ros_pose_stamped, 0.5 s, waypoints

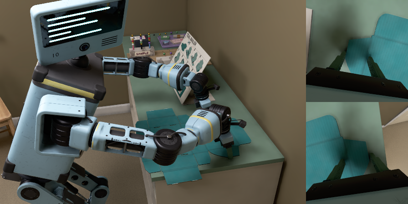R 685 -144 15, 24 3 -97, 0 -100 -3, 75. L 685 125 19, 24 5 -97, 2 -100 -5, 66. Base. Camera 232 -1115 918, 12 84 -53, 98 -17 -5
right_pose: {position: {x: 0.6853, y: -0.1440, z: 0.0154}, orientation: {x: -0.993, y: 0.002, z: -0.120, w: 0.016}}
right_gripper: {position: 0.0754}
left_pose: {position: {x: 0.6846, y: 0.1253, z: 0.0187}, orientation: {x: -0.992, y: -0.007, z: -0.122, w: 0.026}}
left_gripper: {position: 0.0656}
base: {forward: 0.0000, left: 0.0000, turn_left: 0.000}

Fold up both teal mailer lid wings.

right_pose: {position: {x: 0.6861, y: -0.1434, z: 0.0094}, orientation: {x: -0.993, y: 0.003, z: -0.119, w: 0.012}}
right_gripper: {position: 0.0760}
left_pose: {position: {x: 0.6870, y: 0.1153, z: 0.0257}, orientation: {x: -0.978, y: -0.026, z: -0.119, w: 0.169}}
left_gripper: {position: 0.0638}
base: {forward: 0.0000, left: -0.0002, turn_left: 0.000}
